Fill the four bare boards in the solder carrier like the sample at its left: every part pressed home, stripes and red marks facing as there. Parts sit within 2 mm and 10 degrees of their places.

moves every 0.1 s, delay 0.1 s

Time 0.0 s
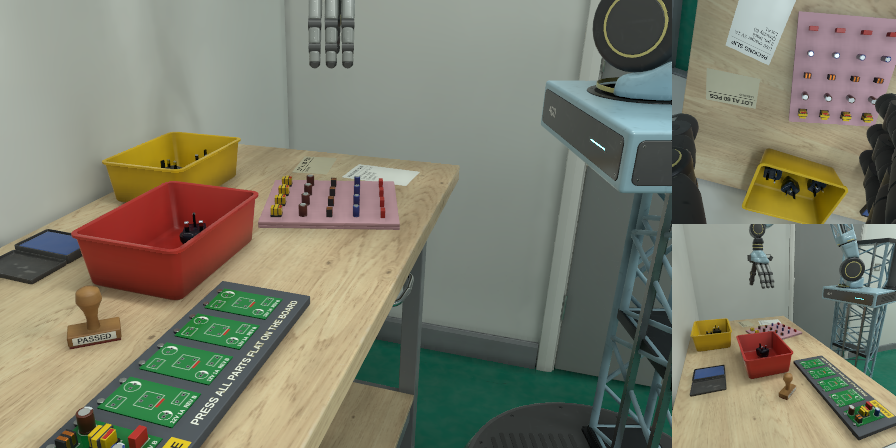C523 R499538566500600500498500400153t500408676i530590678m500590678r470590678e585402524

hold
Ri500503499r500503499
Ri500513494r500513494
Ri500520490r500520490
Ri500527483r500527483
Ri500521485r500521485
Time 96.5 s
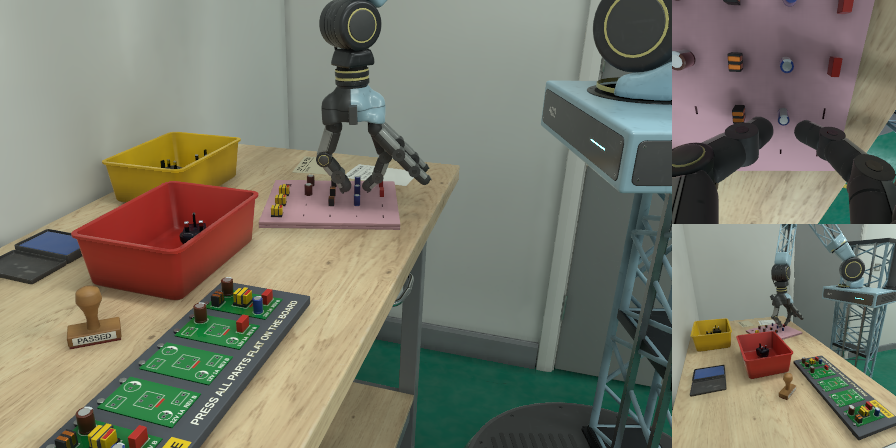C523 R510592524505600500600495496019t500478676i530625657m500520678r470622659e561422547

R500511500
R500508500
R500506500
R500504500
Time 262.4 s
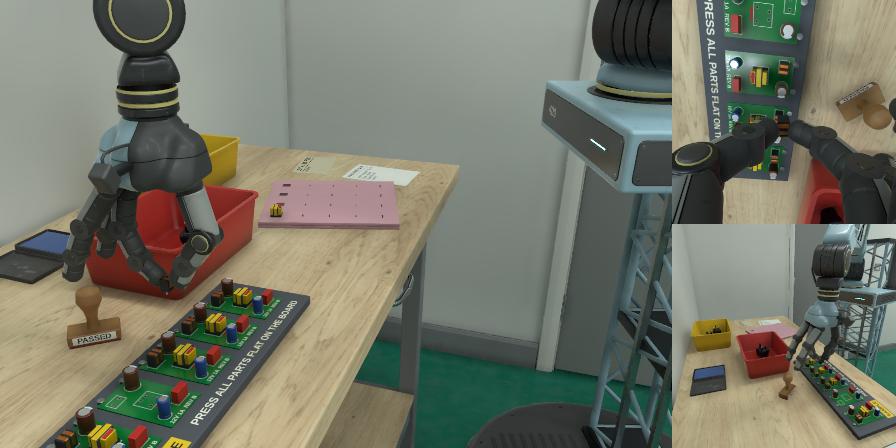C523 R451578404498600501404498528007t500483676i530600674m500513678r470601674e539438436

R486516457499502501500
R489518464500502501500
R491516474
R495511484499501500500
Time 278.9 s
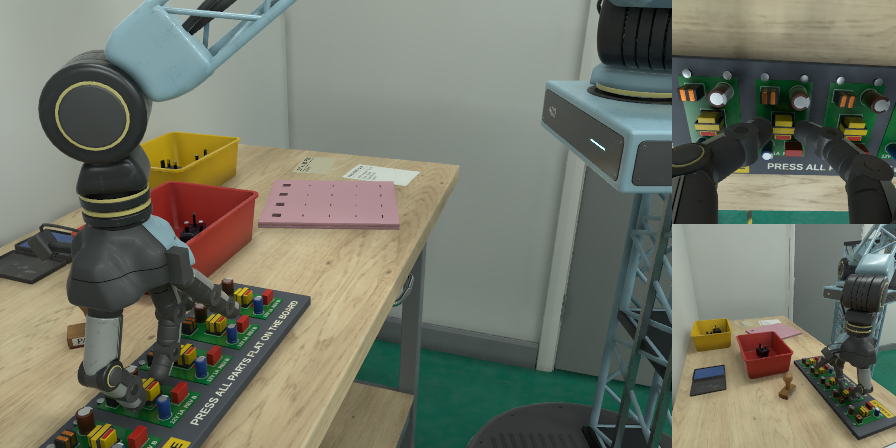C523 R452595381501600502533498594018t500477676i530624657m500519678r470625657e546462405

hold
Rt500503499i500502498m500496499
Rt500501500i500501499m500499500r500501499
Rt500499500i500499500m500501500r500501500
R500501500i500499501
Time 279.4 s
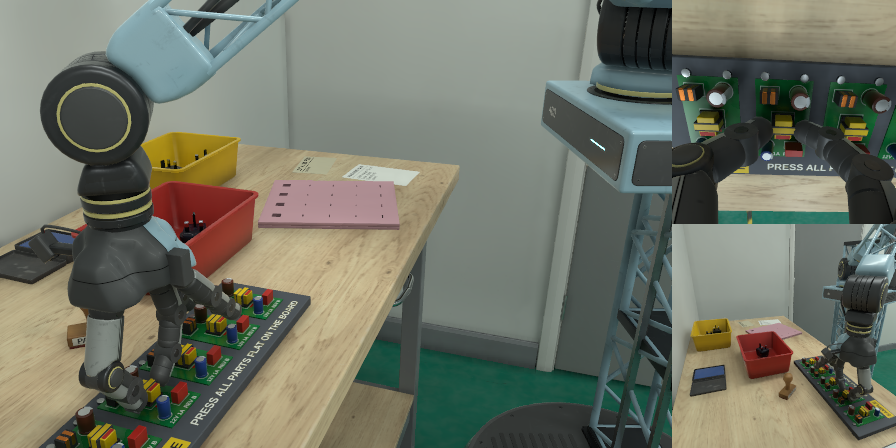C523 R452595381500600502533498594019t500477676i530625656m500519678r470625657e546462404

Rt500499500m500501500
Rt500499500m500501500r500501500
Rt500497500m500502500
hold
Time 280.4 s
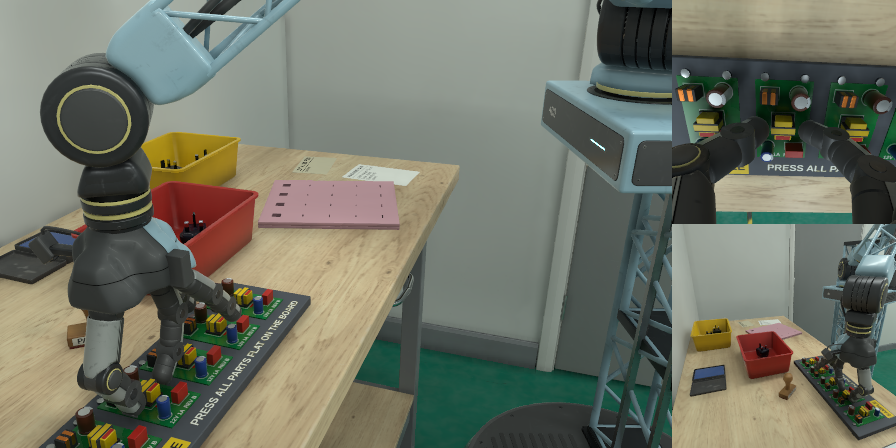C523 R452595381500600502533498594027t500474676i530624657m500524678r470625657e546462404

R500497500501500499500
R500498500
hold
hold
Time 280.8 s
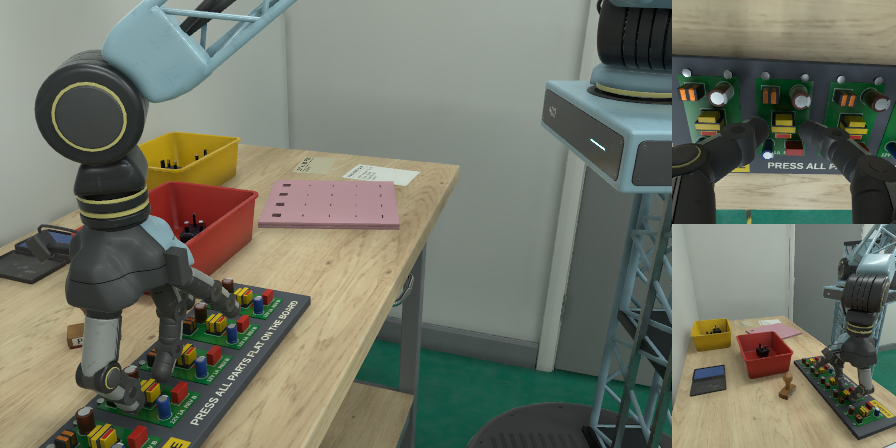C523 R452595381501600503533497594027t500474676i530624657m500524678r470625657e546463404

hold
Rt500504500m500496500
R500501500t500505500m500494500
Rt500505500m500494500
Rt500502500m500494500
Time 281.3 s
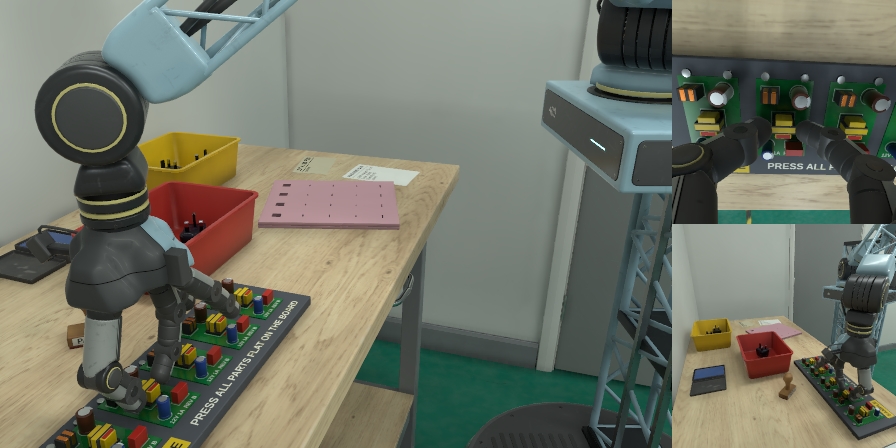C523 R452595381501600503533497594020t500477676i530624657m500520679r470625657e546463404

Rt500504498i500499501m500492497r500499501
Rt500513495i500496504m500479491r500494505
Rt500521491i500493506m500469484r500493506
Rt500523490i500491507m500467483r500492506
Ri500491507m500467483r500492506
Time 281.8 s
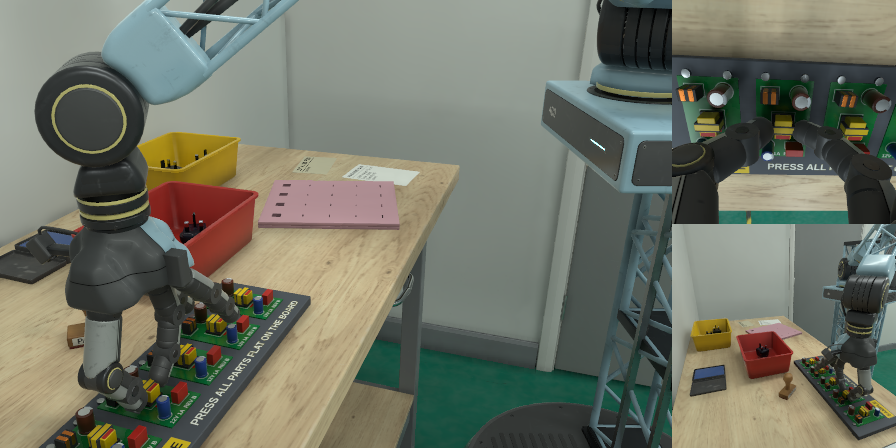C523 R452595381501600503533497594016t500479675i530620661m500518678r470620661e546463404

Ri500494504r500492506
Ri500505496r500507495
Ri500505496r500512491
Ri500505496
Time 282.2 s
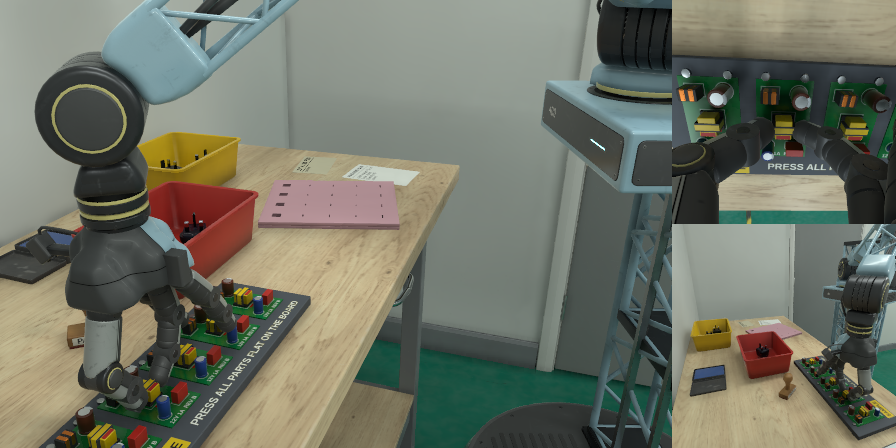C523 R452595381501600503533497594016t500479675i530608670m500518678r470615665e546463404

Ri500505496r500505495
Ri500505496r500504496
Ri500505496r500505496
Rr500505496
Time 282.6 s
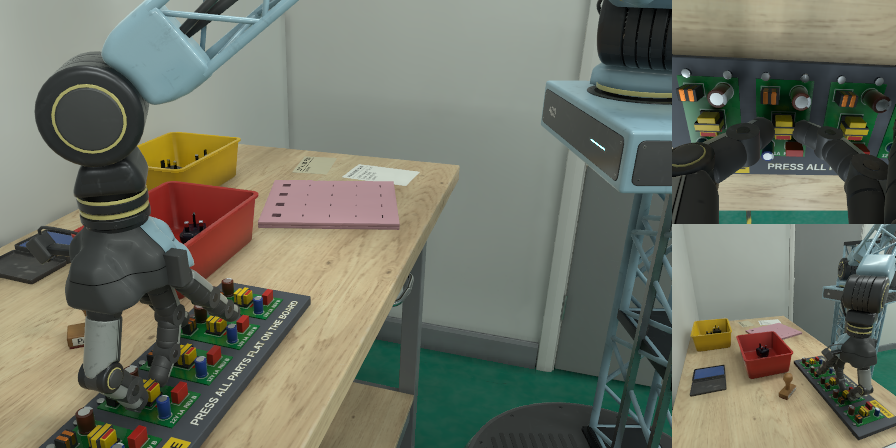C523 R452595381501600503533497594016t500479675i530608670m500518678r470623658e546463404

hold
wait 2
R500500501
R500502501
R500504500
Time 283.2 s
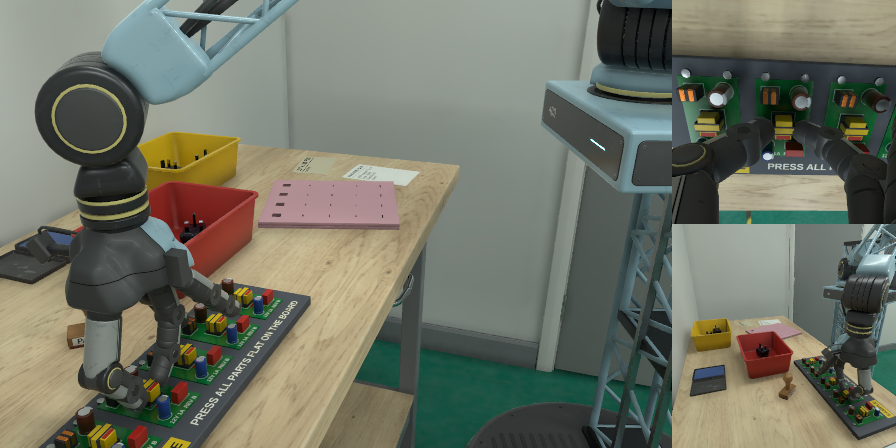C523 R452595381501600503533497594016t500479675i530608670m500518678r470627655e546463404

R500505500
R500507500
R500507501
R500507501
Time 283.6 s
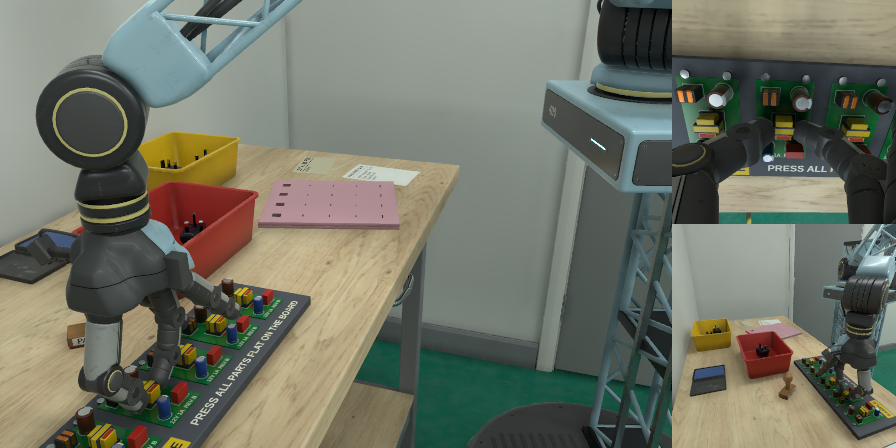C523 R452596381501600503533497594015t500480675i530608670m500518678r470626655e545463404

hold
R500502501
R500498501
R500498501
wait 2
R500499500t500511496i500503498m500482493
R500500500t500501500i500501500m500499500r500501500
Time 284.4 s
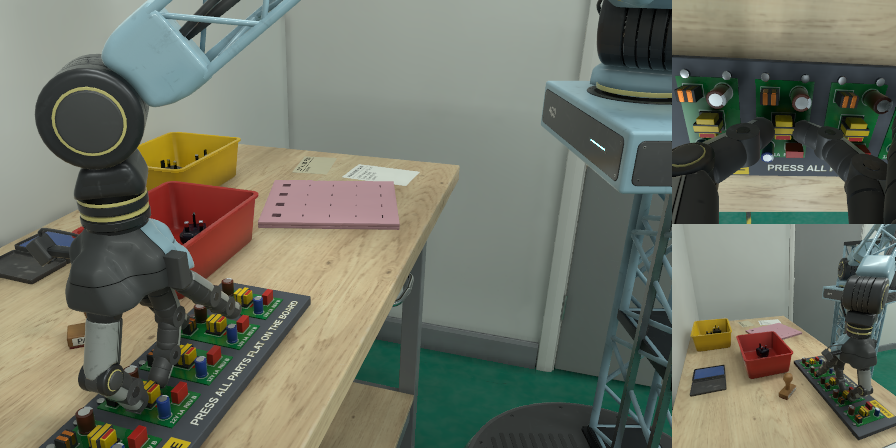C523 R452596381501600503533497594016t500479675i530608671m500518678r470626655e545463404

R500501501t500499500m500501500
R500501501
R500499501t500499499i500499501
R500497500i500498502m500500499r500499501
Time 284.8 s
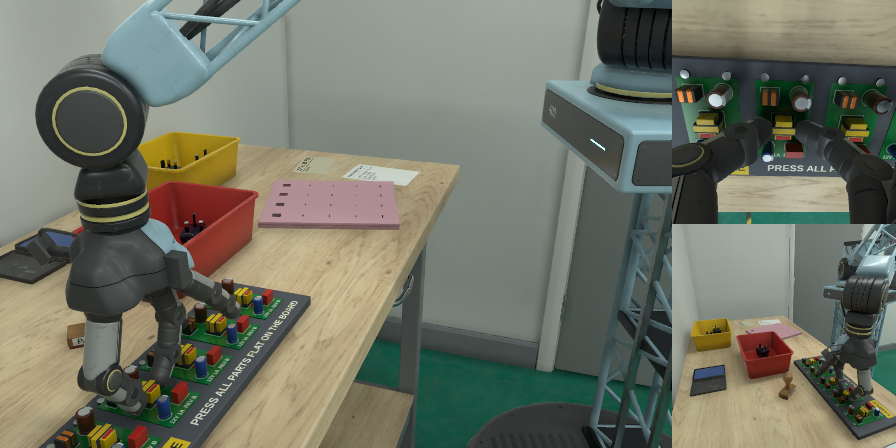C523 R452596381501600503533497594020t500477676i530608670m500520678r470627655e545463404

R500493500t500496500i500500501m500505500
R500487501t500491500i500509493m500511500
R501474505t500488500i500513490m500513500
R501463510t500487500i500513490m500512500r500499501e511477507
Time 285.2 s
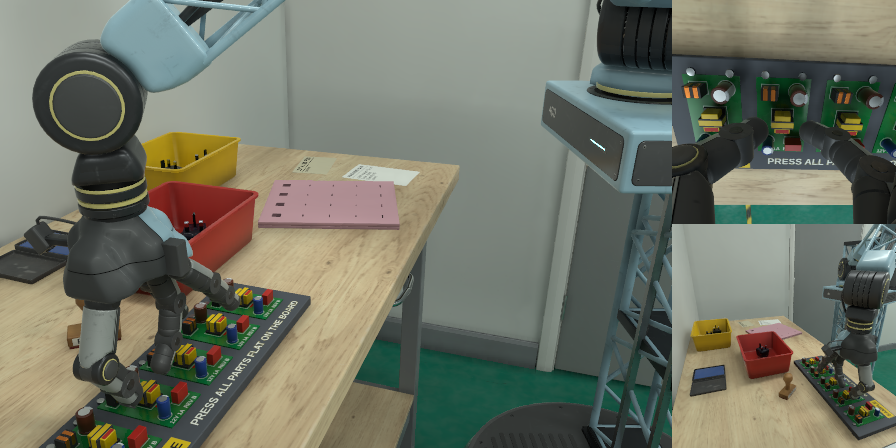C523 R452591381501600503533497594033t500471675i530611668m500527678r470626656e546461405

R502455519499499500500t500488500i500510492m500511500e513470512
R503452527499499500500m500508500
R502451532499500501500i500504497
R502454530499500500500
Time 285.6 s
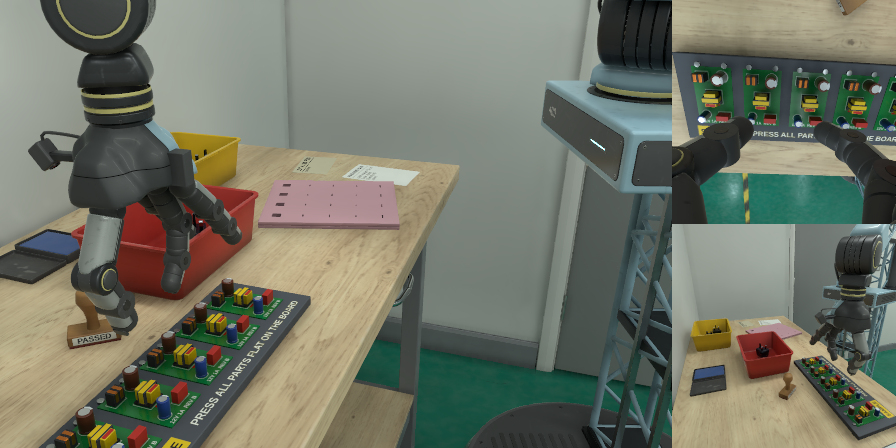C523 R453572390500600501532499595057t500459675i530623658m500539678r470625657e551448410

R502466522499500500500
R501479514
R501490506i500501499
hold
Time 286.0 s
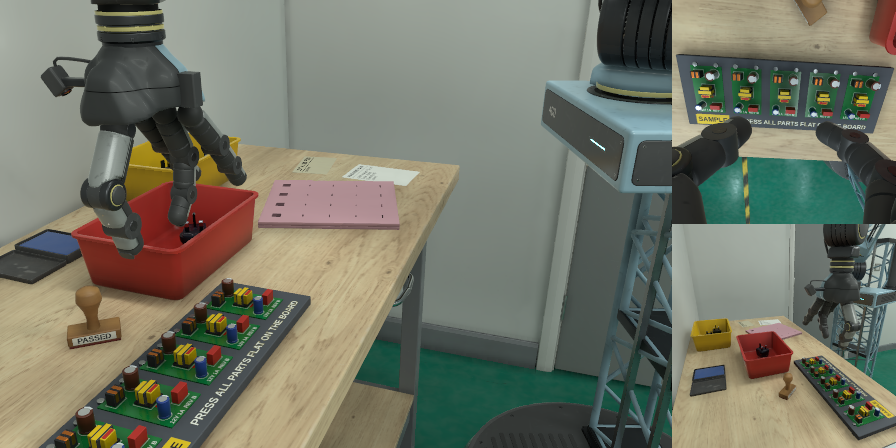C523 R454558399499600500532500595060t500458675i530623658m500540678r470625657e556437418

hold
Ri500502498
hold
hold
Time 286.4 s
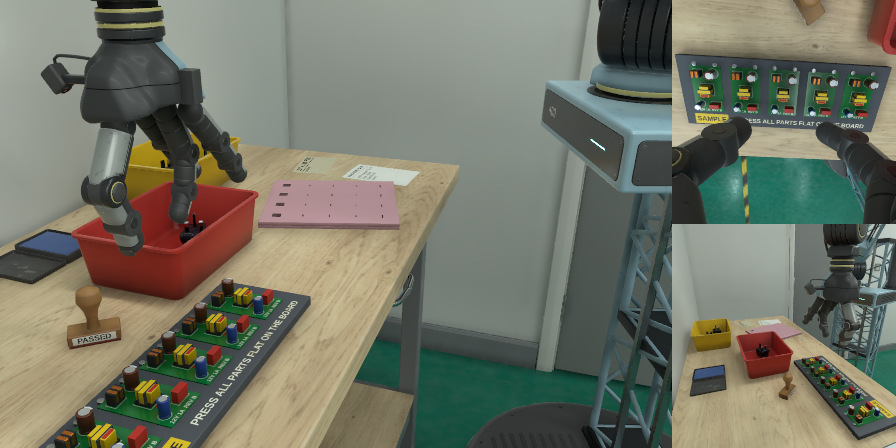C523 R454558399500600500532500595060t500458675i530623659m500540678r470625657e556437418

hold
Ri500503497
hold
hold
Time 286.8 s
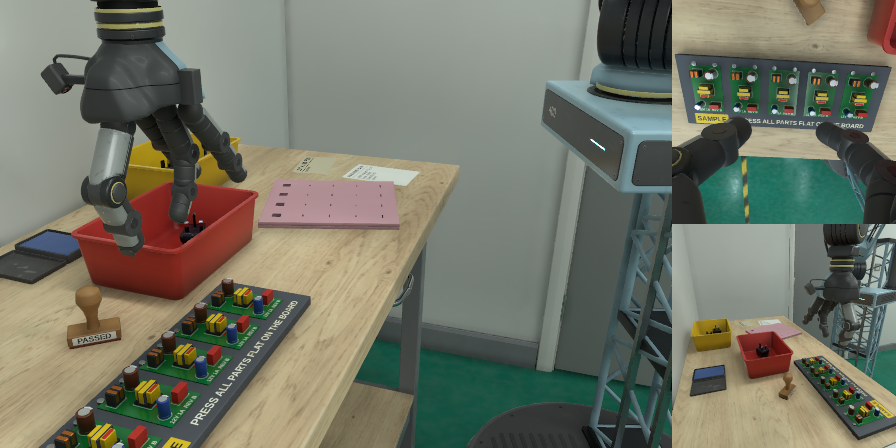C523 R454558399500600500532500595060t500458675i530623659m500540678r470625657e556437418

hold
hold
hold
hold
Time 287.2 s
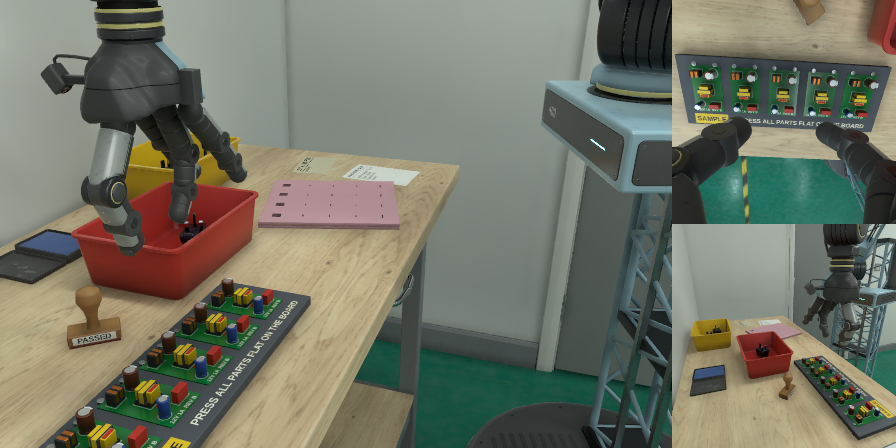C523 R454558399500600500532500595060t500458675i530622659m500540678r470625657e556437418

done
